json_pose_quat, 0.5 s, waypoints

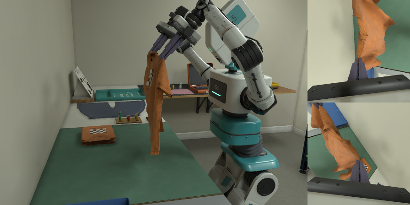R 457 -131 1333, 63 11 -77, 62 -66 41, 3. L 455 134 1333, 63 -11 -77, -77 -13 -62, 3. Base. Camera 677 1196 1416, -17 -95 -25, -99 17 1
{"right": {"position": [0.457, -0.131, 1.333], "rotation": [0.089, 0.851, 0.400, 0.328], "gripper": 0.003}, "left": {"position": [0.455, 0.134, 1.333], "rotation": [0.185, -0.694, 0.633, -0.288], "gripper": 0.003}, "base": [0.000, 0.000, 0.000]}

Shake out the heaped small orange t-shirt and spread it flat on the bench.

{"right": {"position": [0.457, -0.133, 1.333], "rotation": [0.089, 0.851, 0.400, 0.329], "gripper": 0.000}, "left": {"position": [0.454, 0.137, 1.333], "gripper": 0.005}}
